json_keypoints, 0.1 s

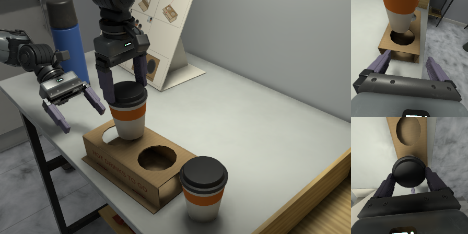R 226 -176 198, 0 0 -100, -100 -4 0, 80. L 176 -51 86, 3 -85 -53, -100 -4 0, 94. Base. Camera -165 -745 579, 57 60 -56, 71 -70 -3
{"right": {"points": [225.8, -176.4, 317.6, 275.9, -174.2, 197.6, 175.7, -178.3, 197.6]}, "left": {"points": [172.0, 50.3, 149.7, 119.0, -53.3, 85.7, 232.9, -49.0, 85.8]}, "base": [0.0, 0.0, 0.000]}

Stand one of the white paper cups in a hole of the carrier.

{"right": {"points": [210.1, -153.8, 317.6, 258.1, -151.5, 197.5, 161.8, -155.4, 197.6]}, "left": {"points": [172.3, 50.5, 149.7, 119.3, -53.2, 85.7, 233.2, -48.9, 85.9]}, "base": [-0.1, -0.1, 0.000]}
